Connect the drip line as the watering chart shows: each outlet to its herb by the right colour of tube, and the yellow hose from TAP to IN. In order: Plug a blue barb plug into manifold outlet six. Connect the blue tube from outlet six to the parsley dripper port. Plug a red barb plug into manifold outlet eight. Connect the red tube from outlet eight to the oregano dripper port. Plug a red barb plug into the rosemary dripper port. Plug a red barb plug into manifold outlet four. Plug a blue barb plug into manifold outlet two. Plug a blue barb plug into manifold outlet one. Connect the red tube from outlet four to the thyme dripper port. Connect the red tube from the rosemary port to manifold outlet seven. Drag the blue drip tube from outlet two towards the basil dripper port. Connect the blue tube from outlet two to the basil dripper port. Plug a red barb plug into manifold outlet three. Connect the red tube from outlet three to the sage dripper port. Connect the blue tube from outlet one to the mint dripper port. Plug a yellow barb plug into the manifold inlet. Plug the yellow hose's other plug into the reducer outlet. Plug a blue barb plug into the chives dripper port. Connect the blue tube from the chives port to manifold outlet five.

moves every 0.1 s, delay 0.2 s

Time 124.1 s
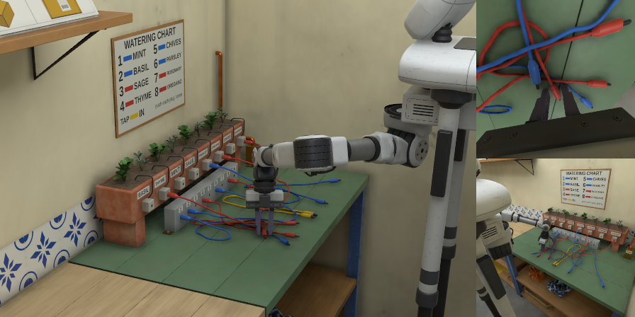C520 R521742742500598479600500498024e547655673

hold
hold
hold
hold
hold
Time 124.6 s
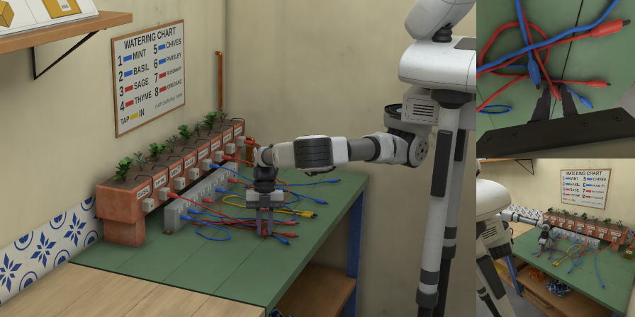C520 R521742742500598479600500498014e547655673

hold
R499488503500502500500e500489503
R498475508500504500500
R495459517499509500500
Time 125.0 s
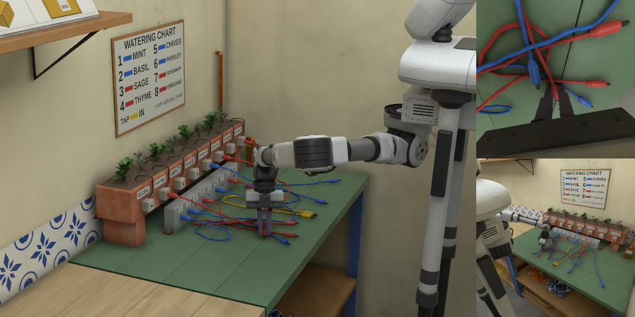C520 R521742742500598478600500498013e547654673

R493449526500514500500
R490443533505522499500e497478513
R490443538510528497500e499484508
R489444541512533495500e496492510
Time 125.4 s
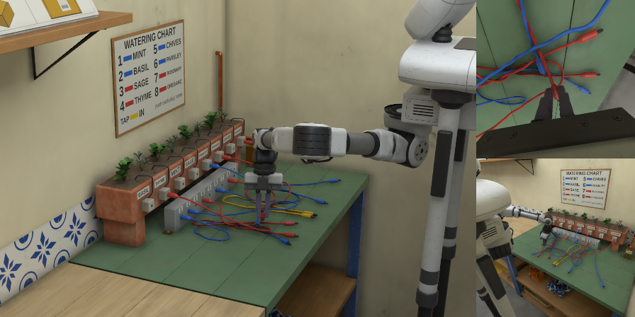C520 R520727748497598478599500485013e546647677

R488447544511535494500e490499516
R486453549505538497500e483493533
R485461553498539503500e479487548
R485472557492539510500e480483557
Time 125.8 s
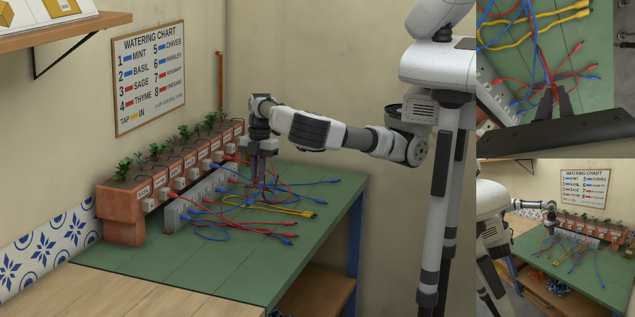C520 R515701767497600495579500439013e542642686

R485483557490537516500e485482557
R485497555491534522500e488492550
R485509553493533524500e488508540
R487529548497534518500
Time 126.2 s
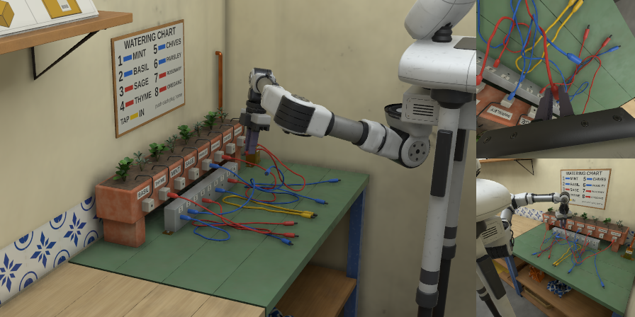C520 R510690790477597491536500407013e536636709

R489547542499535508500
R492561529500533496500e489539503
R495568519499530488500e491542498
R492566512499523490500e493540499
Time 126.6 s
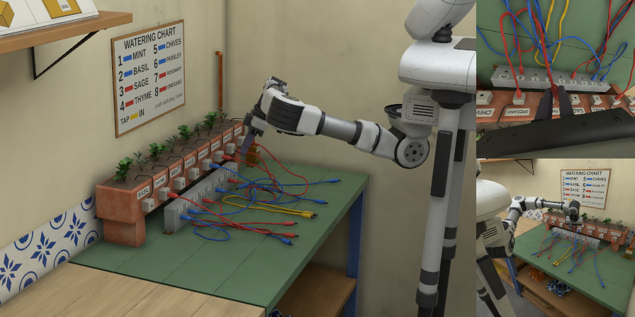C520 R506704810457590504488499401013e531647717

R490560511500517496500e495536502
R487544510501509499500
R487529507
R491514503
